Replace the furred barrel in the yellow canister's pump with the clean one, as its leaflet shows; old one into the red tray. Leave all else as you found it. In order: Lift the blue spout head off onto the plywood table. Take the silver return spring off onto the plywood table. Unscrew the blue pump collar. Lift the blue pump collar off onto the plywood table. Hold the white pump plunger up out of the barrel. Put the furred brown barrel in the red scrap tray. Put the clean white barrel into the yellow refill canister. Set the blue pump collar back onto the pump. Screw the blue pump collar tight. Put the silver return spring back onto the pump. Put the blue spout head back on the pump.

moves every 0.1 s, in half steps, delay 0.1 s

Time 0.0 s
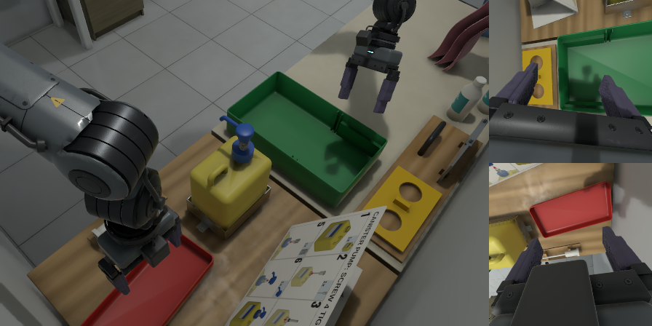C555 R473655307500600500434500425094e411557334 L578664408483582446445538574094e592573514

hold
B495503495
B484510484
B472518471
B465523462
B465523462
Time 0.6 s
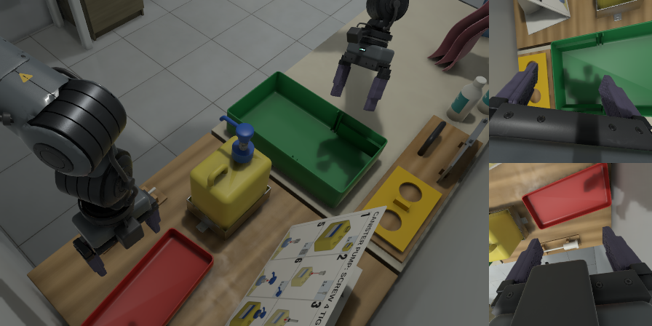C555 R460655316500600500429500429094e403557344 L571664411480582447449538578094e592573515

B472518472
B486509486
hold
hold
hold
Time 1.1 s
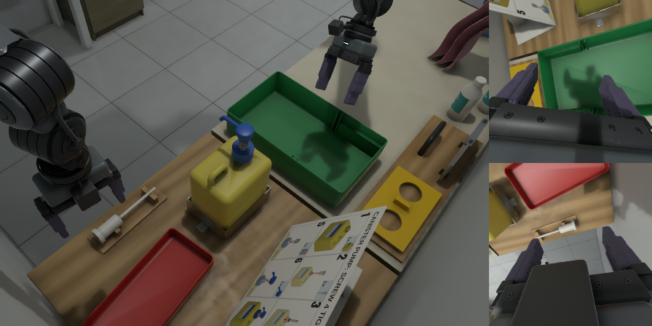C555 R447655328500600500425500434094e389557363 L564664414476582448455538581094e592573517

hold
hold
hold
hold
R502500502500494500500
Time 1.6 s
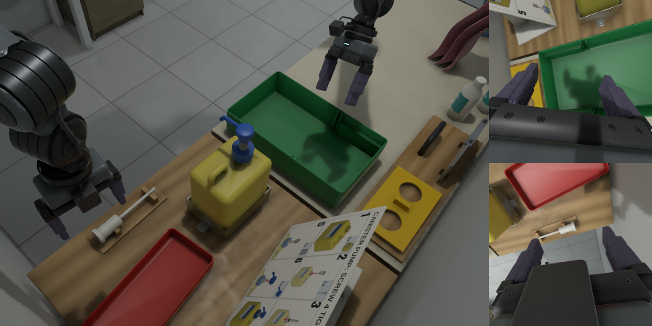C555 R446655328500600500425500434094e389557363 L564664414476582448455538581094e592573517

R508502505498486500500
R516502507494474498500
R523504512492462497500
R527504516490452497500
R535504521488442497500
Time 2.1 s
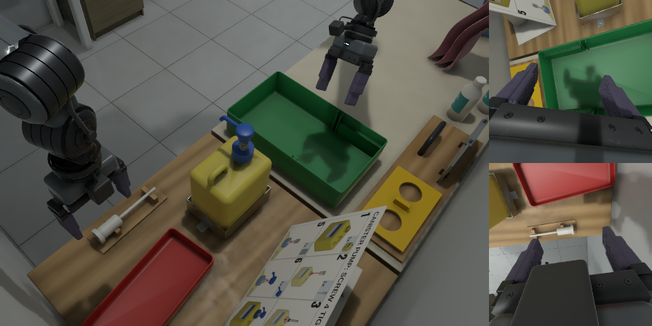C555 R451656330502600495447497415094e389557363 L564664414476582448455538581094e592573517

R538504525488432499500
R544502531486426499500
R548500536482422499500
R549498542480418499500
R551496546480416499500
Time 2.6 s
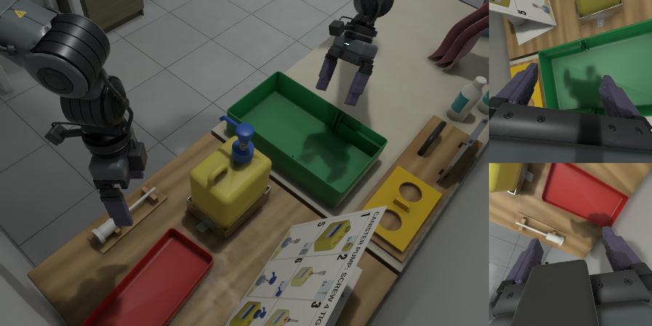C555 R464656339511598484515482403094e390558362 L564664414476582448455538581094e592573517

R551492550478416498500
R548490552478420500500
R544490553478424500500
R540488553476428500500
R534486553476434500500
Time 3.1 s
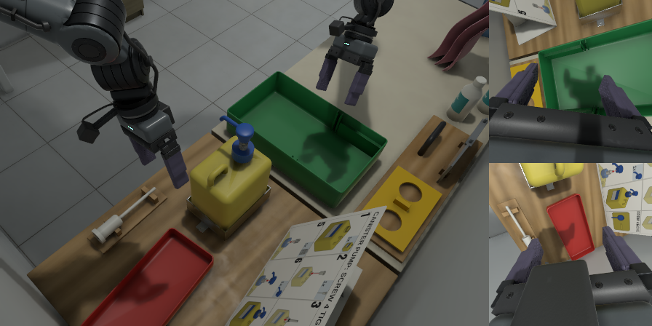C555 R475654352525594477572467439094e391558362 L564664414476582448455538581094e592573517

R531484548480442501500
R527486544482450499500
R521488536484460499500
R514490529488470499500
R511492521490478499500
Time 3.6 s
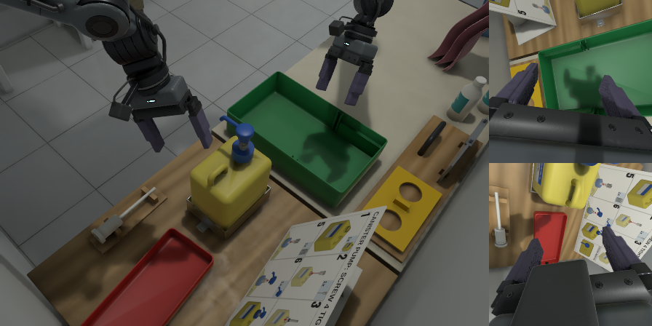C555 R483650364536590475591460486094e391558362 L564664414476582448455538581094e592573517

R505496510494488500500
hold
hold
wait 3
R502500500500498500500
R504500504498492500500
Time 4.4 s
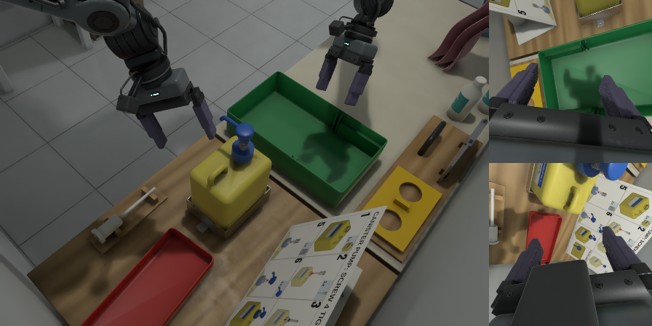C555 R484649366538589475591459495094e391558362 L564664414476582448455538581094e592573517

R509502509494484500500
R513504513492478499500
R517504517488472499500
R521502522486466497500
R522502524482462497500
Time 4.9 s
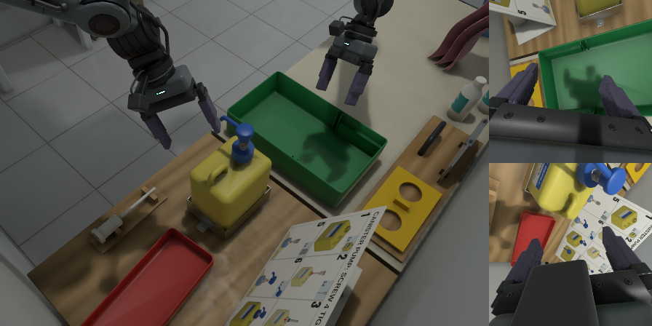C555 R487650369544587476590459516094e391560362 L564664414476582448455538581094e592573517

R522502524478458496500
R524500528476456498500
R524500526474456498500
R524498526474456496500
R520496526472458496500
